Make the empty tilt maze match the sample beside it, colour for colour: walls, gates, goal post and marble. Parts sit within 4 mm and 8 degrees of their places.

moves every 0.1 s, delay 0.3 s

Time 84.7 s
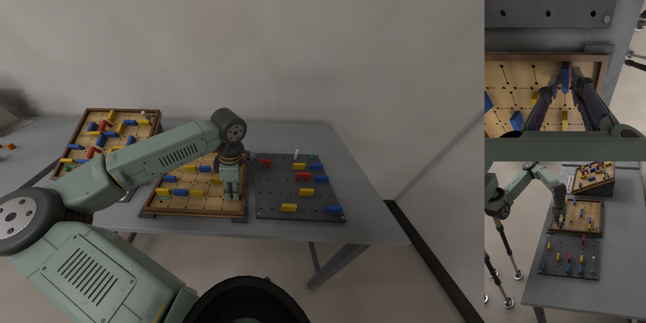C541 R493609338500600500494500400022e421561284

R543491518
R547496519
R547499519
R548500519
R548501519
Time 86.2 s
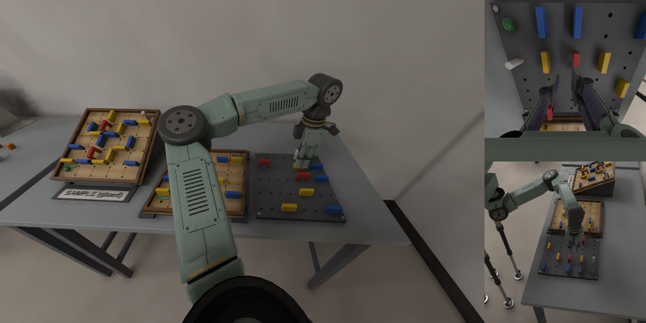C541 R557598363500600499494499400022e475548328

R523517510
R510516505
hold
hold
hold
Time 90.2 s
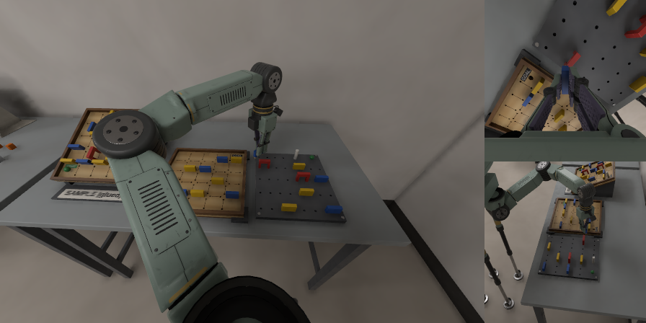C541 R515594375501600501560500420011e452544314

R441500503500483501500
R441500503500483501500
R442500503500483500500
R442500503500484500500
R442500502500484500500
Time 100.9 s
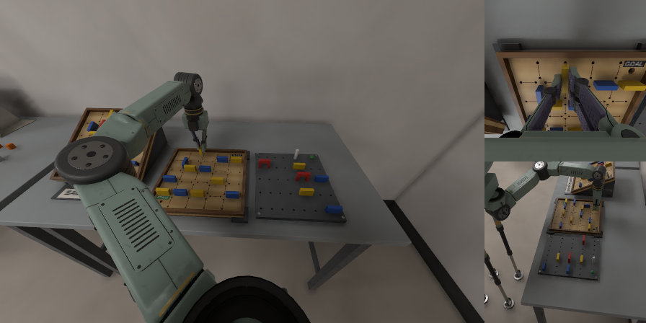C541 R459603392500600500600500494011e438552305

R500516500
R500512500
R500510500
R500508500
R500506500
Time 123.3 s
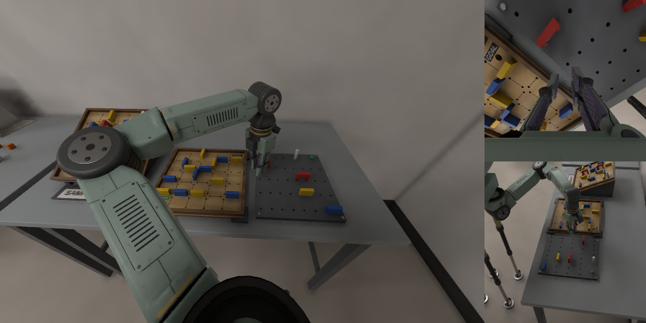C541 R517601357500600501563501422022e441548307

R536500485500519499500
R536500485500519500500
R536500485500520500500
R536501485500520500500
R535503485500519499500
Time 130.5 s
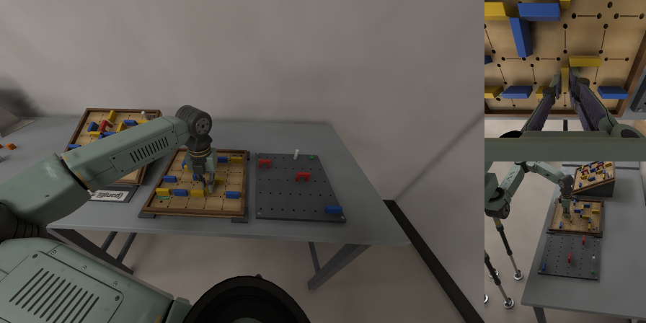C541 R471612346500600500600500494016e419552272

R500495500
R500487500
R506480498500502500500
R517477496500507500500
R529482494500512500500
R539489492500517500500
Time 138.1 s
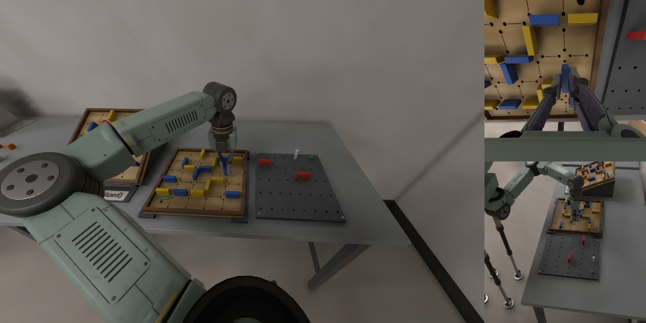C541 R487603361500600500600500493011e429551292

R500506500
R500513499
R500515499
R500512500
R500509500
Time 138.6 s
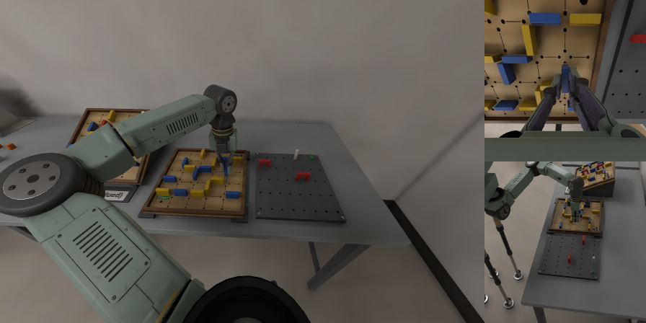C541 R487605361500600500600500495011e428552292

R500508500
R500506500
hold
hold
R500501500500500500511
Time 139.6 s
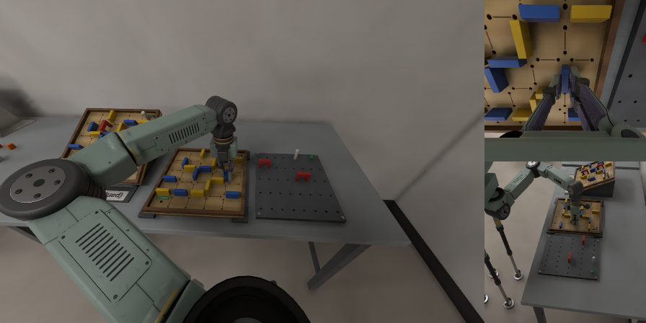C541 R487611360500600500600500495016e427554292

R500496500
R500489500
R500483500500502500500
R501481501500506500500
R504483502500512500500
R508485503500517501500
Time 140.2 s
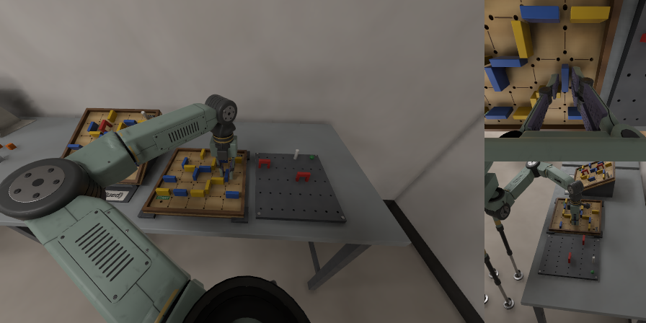C541 R487609360500600500600500494022e428554292

R512488504500519501500
R515490506500520500500
R516493506500519500500
R517495506500519500500
R517497507500519500500
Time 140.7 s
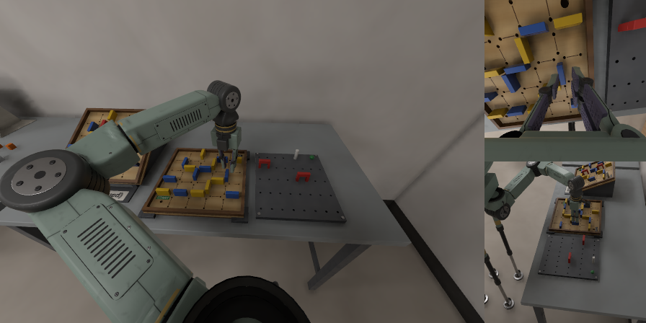C541 R490601362500600501596500472022e430551295

R517498507500520500500
R517499506500520500500
R517499506500520500500
R517499507500520500500
R517500507500519500500
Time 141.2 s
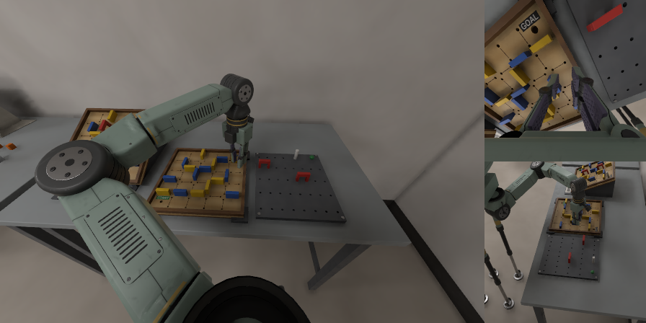C541 R499598365500600500580500441022e435552302

R518500507500519500500
R518500507500520500500
R518500507500520500500
R517501507500519499500
R517501506500519499500
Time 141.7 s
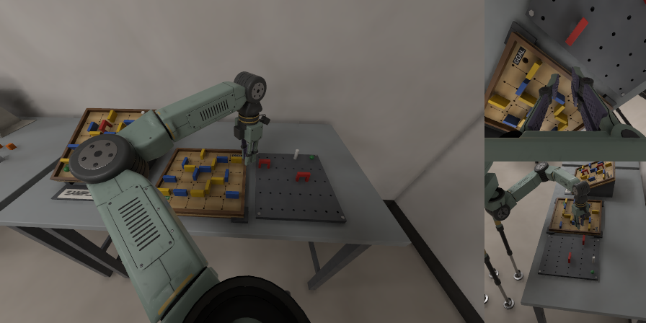C541 R508598368500600500555500416022e441553309

R516501506501519500500
R517502506501520500500
R517503506500520500500
R516505507500517500500
R515507506500513500500
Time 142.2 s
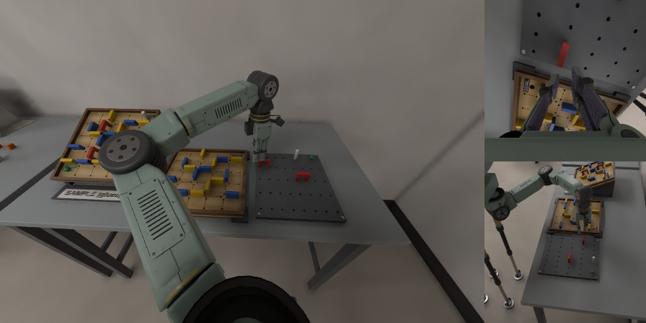C541 R517598372500600500522500402022e448555316

R511507504500508500500
R505504502
hold
hold
R500506499
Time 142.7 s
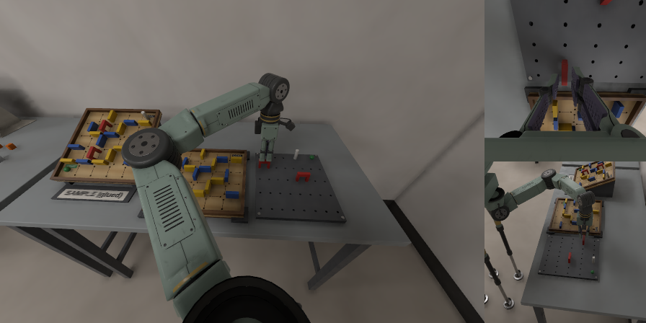C541 R524601375500600500495500400022e454558321

R500511499e498509501
R500513500
R500510501
R500507500
R500504500
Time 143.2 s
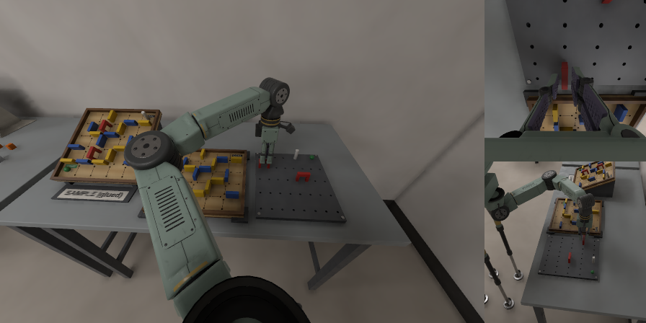C541 R525604375500600500495500400022e454559321

hold
hold
R500500500501500500478
hold
hold
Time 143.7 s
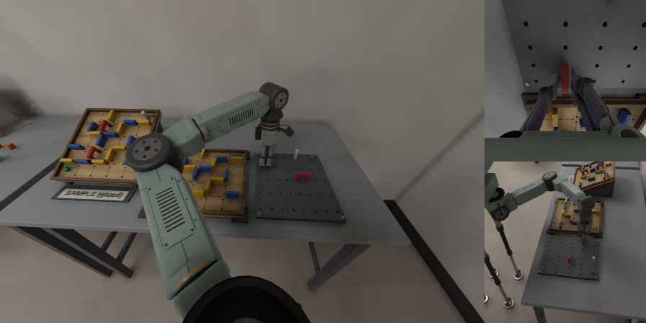C541 R525607375500600500495500400022e453561321

hold
hold
hold
R500499500
R500493500
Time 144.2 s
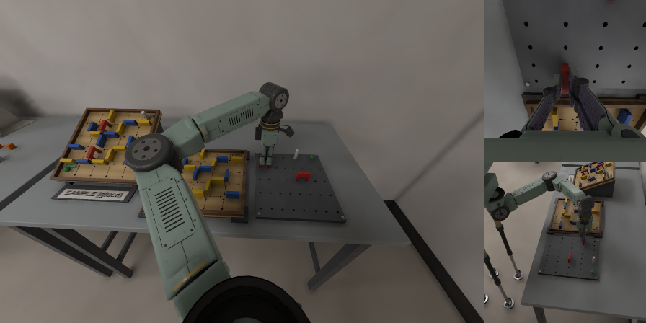C541 R525607375500600501495501400011e453561321

R499485500
R496477500500496500500
R491474500499491500500
R483477501499485500500
R476483501500482500500
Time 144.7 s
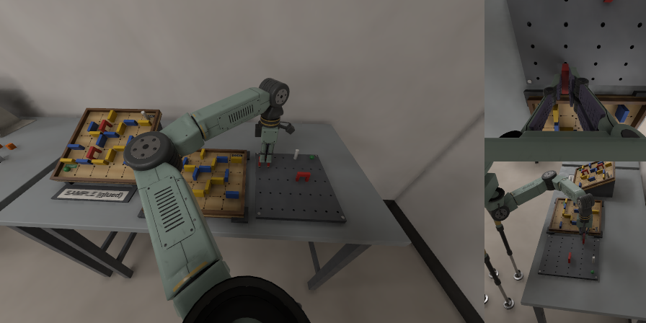C541 R524603375500600501495501400011e453560321

R471489501500480500500
R470494501500481500500
R469498501500481500500
R468499502500480500500
R467500502500480501500
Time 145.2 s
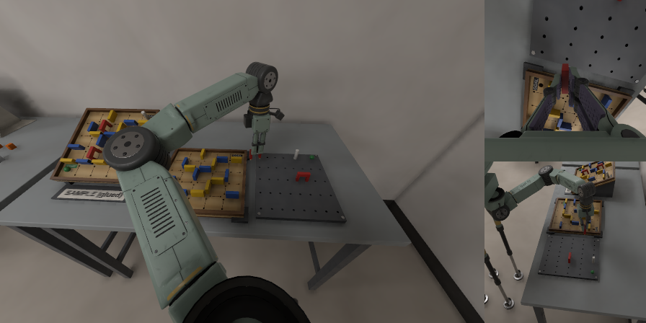C541 R514593375501600500524500403011e449554316

R468500501500481501500
R468500501500480500500
R469500501500481500500
R469500502500481500500
R469500502500480500500
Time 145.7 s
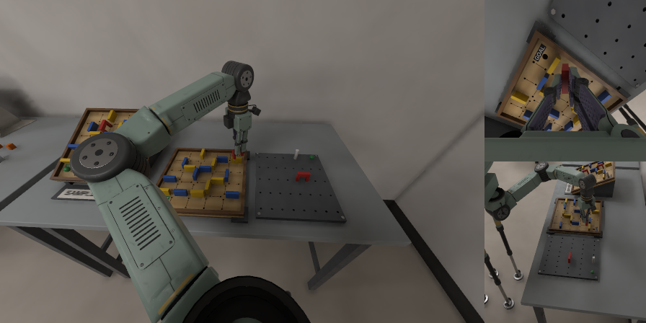C541 R497593376500600501556500417011e441553309

R469500501500481500500
R469500501500481501500
R468500502500480501500
R468500502500480500500
R468501501500481500500
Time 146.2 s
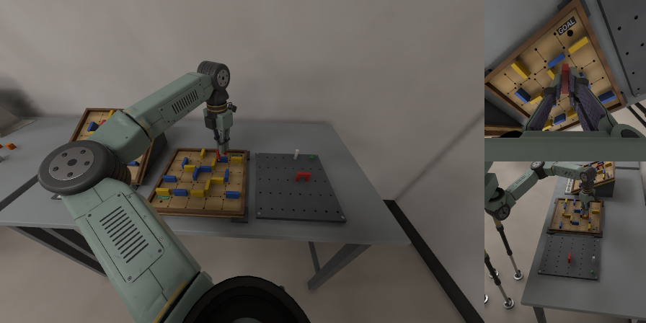C541 R481593377500600501581500442011e435552302

R469503501500481500500
R470507501500481501500
R473510501500481501500
R483513501500485500500
R492513501500489500500
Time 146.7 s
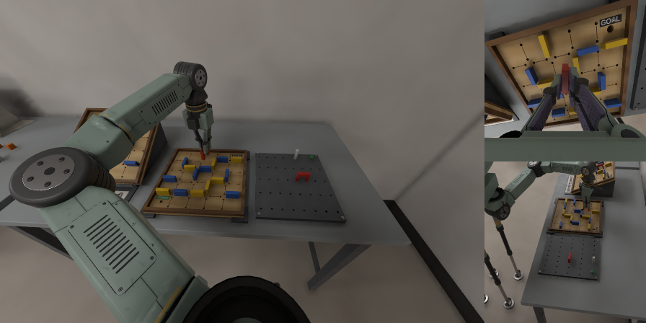C541 R464594378500600500597500474011e431551296

R498509500500494500500
hold
hold
hold
R500508500
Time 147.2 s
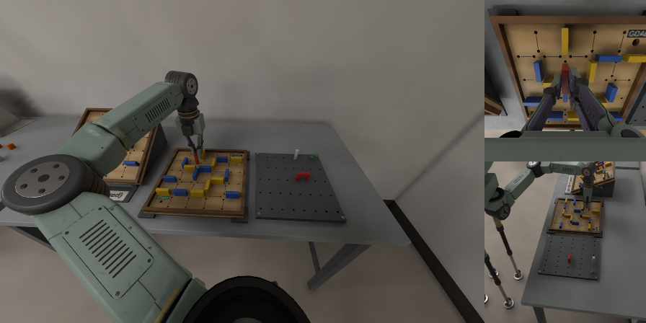C541 R458599378500600500600500494011e429553294

R500515500
R500516500
R500512500
R500509500
R500508500
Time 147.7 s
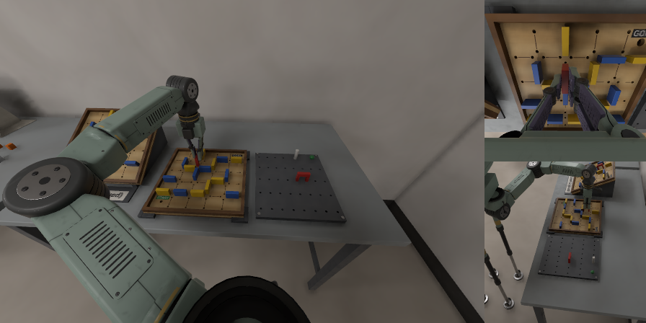C541 R458603378500600500600500494011e428555294

R500506500
hold
hold
R500501500500499500511
hold
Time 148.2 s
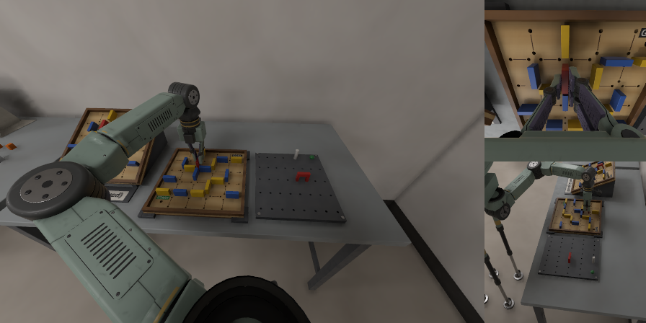C541 R458607378500600500600500494011e427557293

hold
hold
hold
hold
R500495500e500502501
R500487500
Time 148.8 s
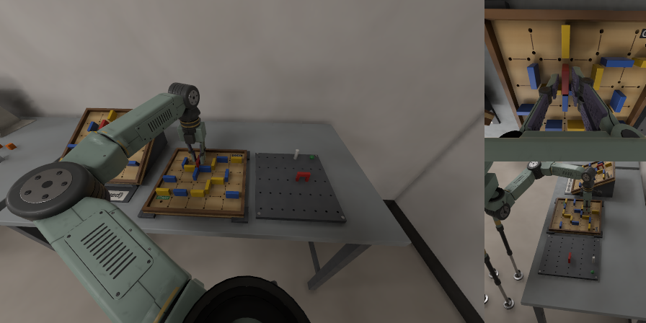C541 R458607378500600500600500495022e427557293

R507482499500503500500
R519480496500507500500
R532484494500512500500
R539490492500517500500
R542496491500519500500
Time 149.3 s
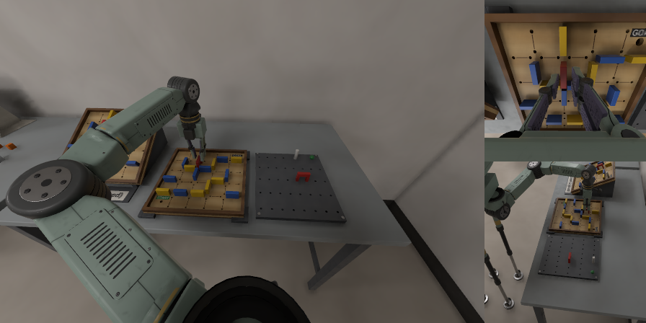C541 R460602378500600501600500492022e428556294

R544499491500520500500
R543500491499519500500
R544500491499520499500
R544500491500520499500
R543500491500519500500
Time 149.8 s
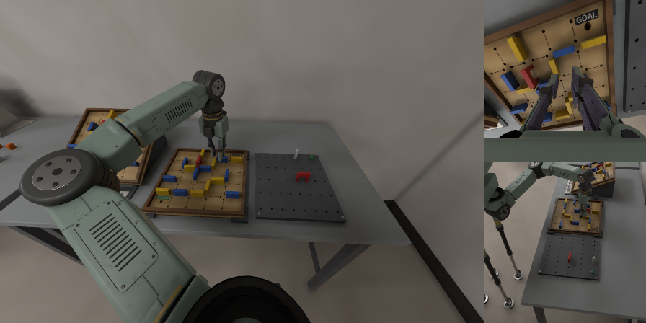C541 R480598373499600501593501462022e431553298

R543500491500519500500
R543500491500520500500
R543500491500520499500
R543500491499520499500
R544500491499519500500
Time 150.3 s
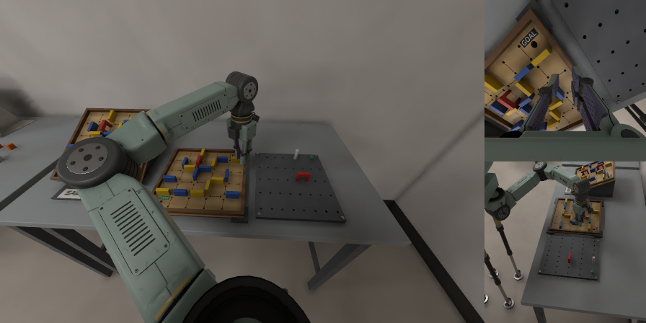C541 R503598368500600501574501432022e438553306

R544500491500519500500
R543500491500519499500
R544500491500520499500
R543500491500520500500
R543500491500520500500
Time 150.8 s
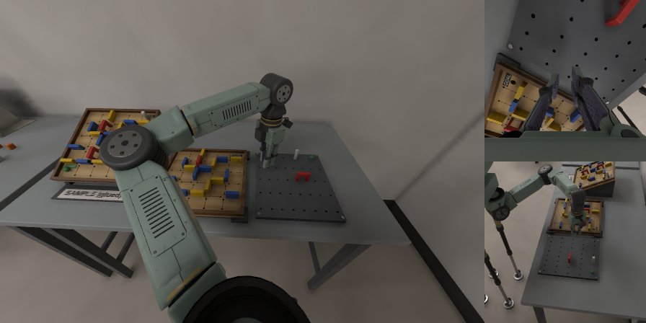C541 R526598364500600500546500411022e449553316

R543501491500519499500
R543503491500519499500
R537506492500517500500
R528509494500514500500
R517508497500508499500
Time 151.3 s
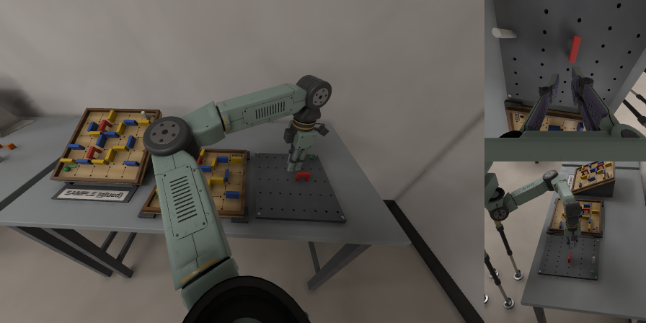C541 R548598359500600500511500401022e464553325

R507504499500503499500
hold
hold
R500506500
R500511500501500500500
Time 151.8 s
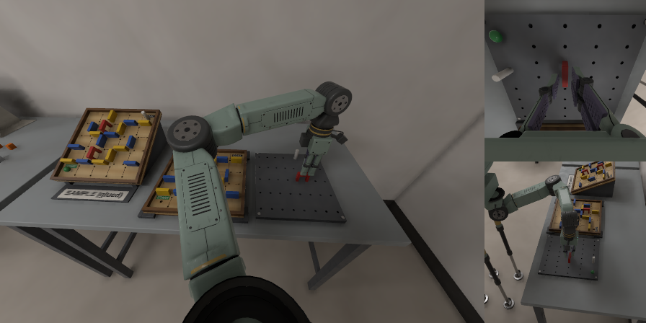C541 R559601357500600500494500400022e474555330

R500512500
R500510500
R500507500
R500504500
hold
hold
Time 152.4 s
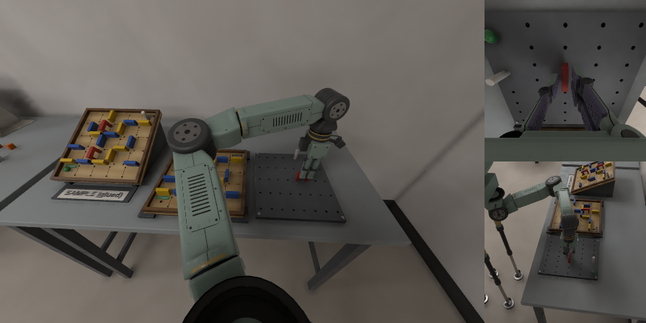C541 R559606357500600500494500400022e473557330

R500500500500500500478
hold
hold
hold
hold
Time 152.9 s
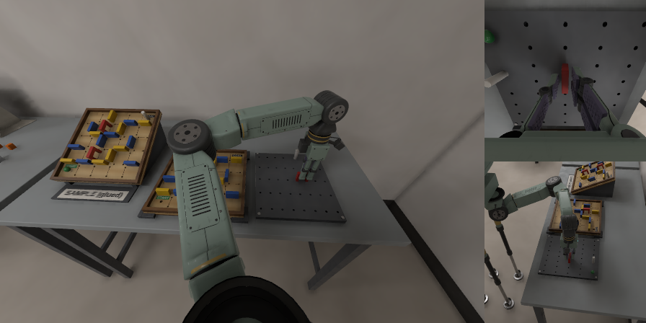C541 R559607357500600501494501400020e473557330

hold
hold
hold
R500499500
R500493500
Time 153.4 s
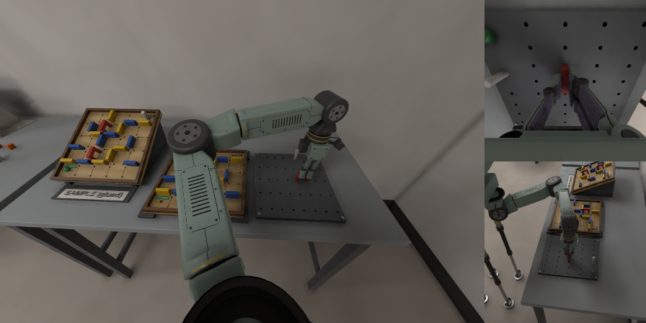C541 R559607356500600501494501400011e473557330

R499485500
R495477500500496500500e498492497
R488472499500490500500
R474475498500485500500
R460482496500482500500
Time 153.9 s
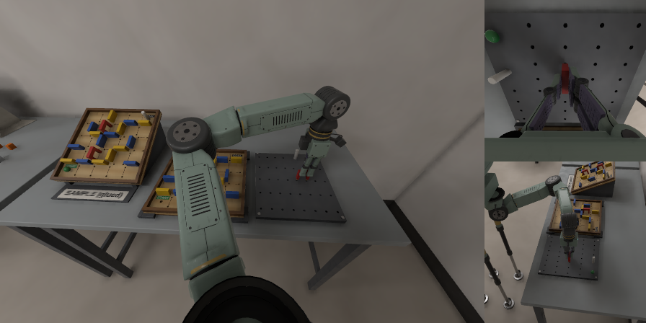C541 R559603356500600501495501400011e473556330

R452490496499481500500
R450496496499481500500
R450500496499481501500
R450500495499480501500
R451500495499480500500
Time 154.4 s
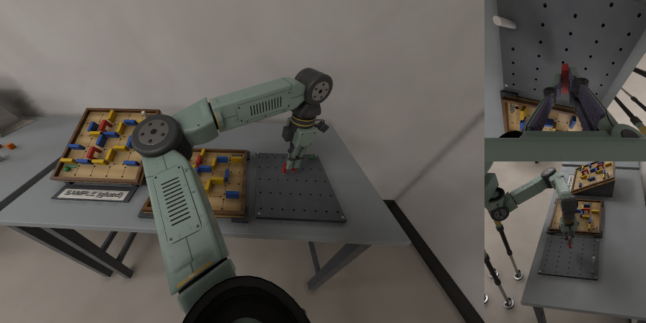C541 R541593355501600501524501403011e461551323

R449500495500480500500
R449500496500481500500
R450500496500481501500
R450500496499480501500
R450500496499480501500
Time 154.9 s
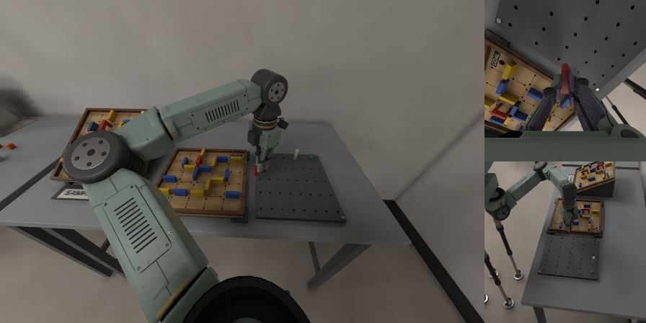C541 R515593353501600501556500417011e441551308

R450500496500481500500e478505468
R450500496500481500500
R449500495500480501500
R450501495500480501500
R451501496500481500500e489494466
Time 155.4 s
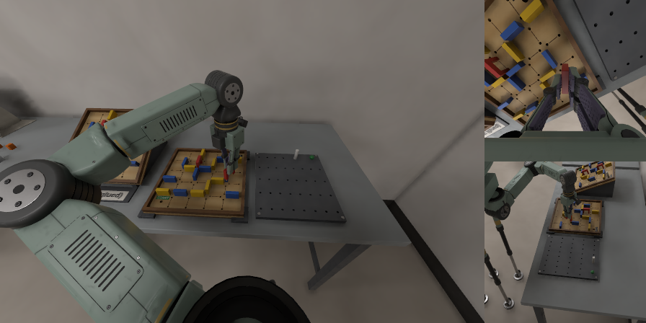C541 R488593351501600501581500442011e427552290

R452503496500481500500e493487466
R458506496500480501500e495489472
R469510497500481501500e496497481
R481513499500485500500
R492513500500490500500
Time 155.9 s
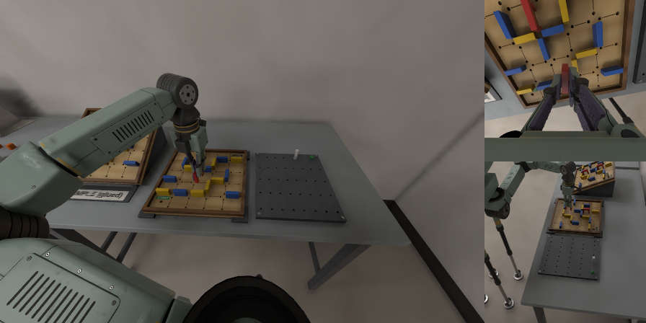C541 R463594349500600501596500474011e420551272

R499508500500494500500
hold
R500501500
hold
R500500500
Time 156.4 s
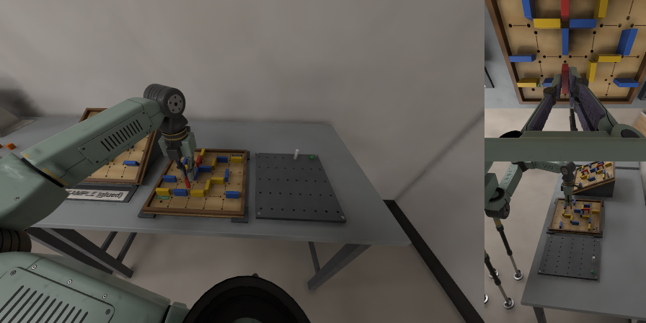C541 R456599348500600500600500494011e418551267

hold
hold
R501499500
hold
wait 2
R500508500
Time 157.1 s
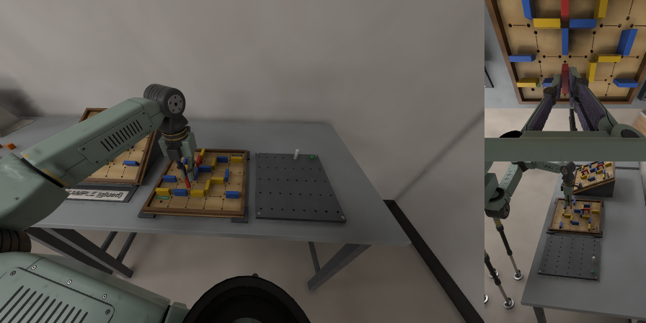C541 R456599348500600501600500494011e418551267

R499515500
R499516500
R500512500
R500509500
R500508500
R500505500
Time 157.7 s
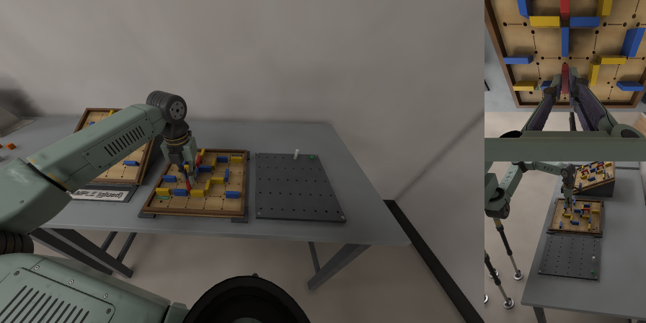C541 R456604348500600500600500494011e418553267

R500502500
hold
hold
R500501500500500500511
hold
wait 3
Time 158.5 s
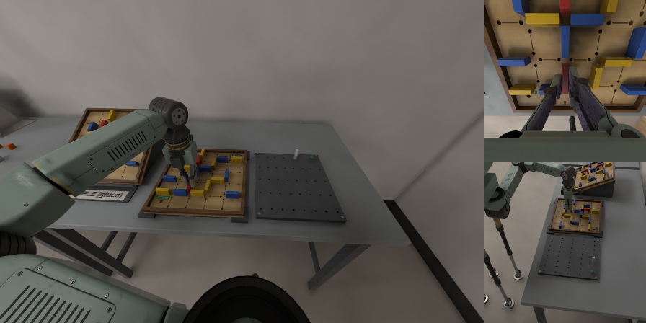C541 R456607348500600500600500494011e417554267

hold
hold
hold
R500495500
R500487500
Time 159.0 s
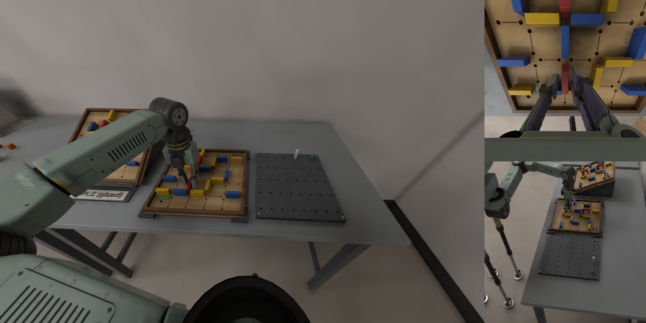C541 R456607348500600500600500494022e417554267

R506480502500503500500
R517477507500507500500
R529481512500512501503
R538488516500516501503
R544495518500519500500
R546498518500520500500
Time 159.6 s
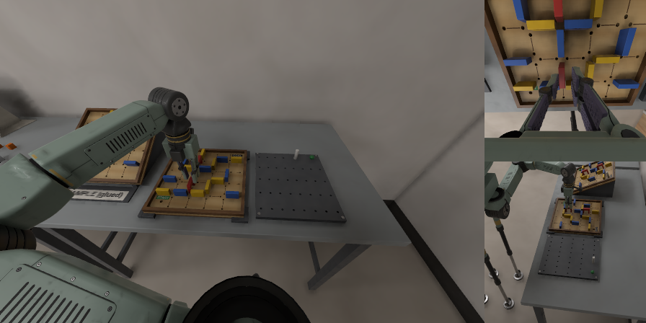C541 R459600349500600500599500490022e419551269

R546500518500520500500
R544500518500519500500
R545500518500519499500
R546500518500520499500
R546501518501520500500
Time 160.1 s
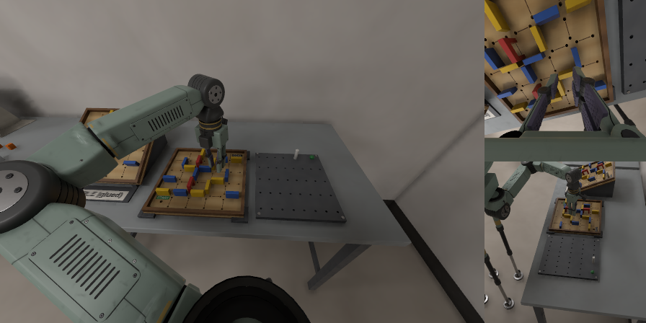C541 R481597358499600500591501458025e427549287

R546500518501520500500
R545500518500519500500
R545500518500519499500
R546500519501520499500
R545500518501520499500
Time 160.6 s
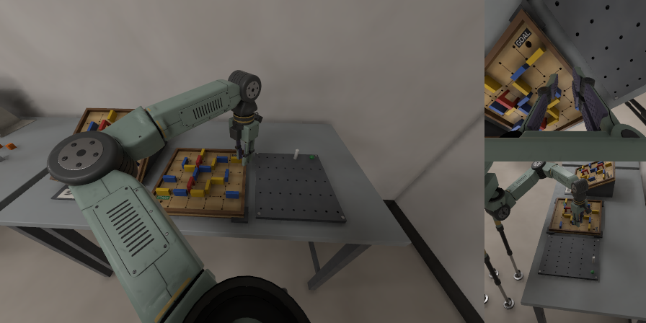C541 R505597367499600500571501429025e440549306

R546500518501520500500
R544500518501519500500
R545500519501519500500
R544500518501519500500
R546501518501520499500
